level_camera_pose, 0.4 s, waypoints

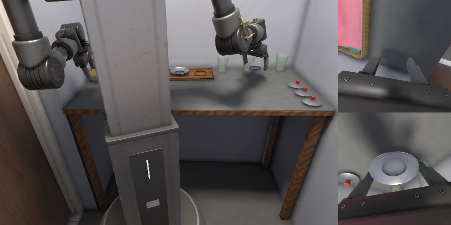R 432 429 1139, 27 94 21, -63 1 77, 107. L -394 379 1026, 3 94 34, -9 34 -94, 61. Base. Camera 511, -3 52 85, 100 5 0
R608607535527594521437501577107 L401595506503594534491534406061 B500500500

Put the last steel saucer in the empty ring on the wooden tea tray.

R567607539527594522437500577097
